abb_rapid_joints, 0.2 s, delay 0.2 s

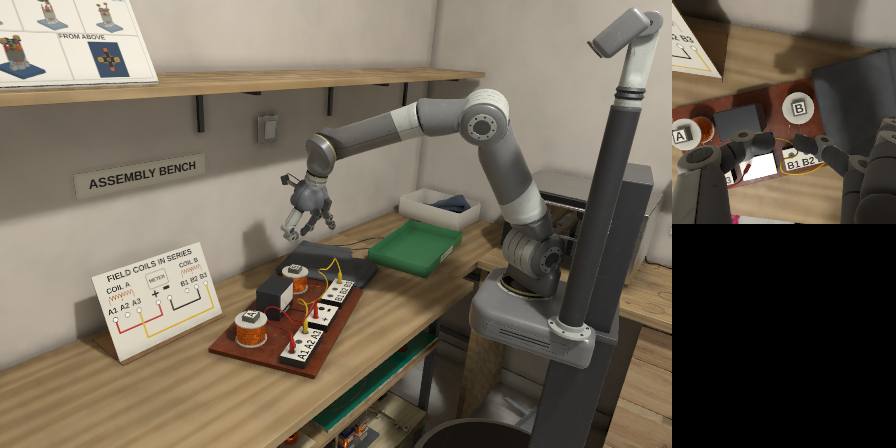R joints -51 27 -42 93 -1 60 85, 658 180 213, 29 -3 -96, -7 -100 1, 20, tips 0 -23 157, 30 123 158, 0 21 160, -30 123 159. Torso joints 657. Base. Camera -45 1245 743, 45 -82 -36, -87 -50 5
MoveAbsJ [-51.5,26.6,-41.9,93.4,-0.8,59.6,84.9], vmax, fine, tool0;
g_MoveTo 20.2;
Set_thumb [0.0,-22.8,157.5];
Set_index [30.3,123.4,158.3];
Set_middle [0.0,20.8,160.0];
Set_ring [-30.3,123.0,158.6];
Set_torso [656.6];
Set_base [0.0,0.0,0.0];

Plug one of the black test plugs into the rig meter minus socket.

MoveAbsJ [-55.2,23.2,-36.9,100.7,3.1,43.0,81.6], vmax, fine, tool0;
g_MoveTo 20.3;
Set_thumb [0.0,-23.1,157.5];
Set_index [30.3,124.6,157.1];
Set_middle [0.0,20.8,160.6];
Set_ring [-30.3,125.4,156.3];
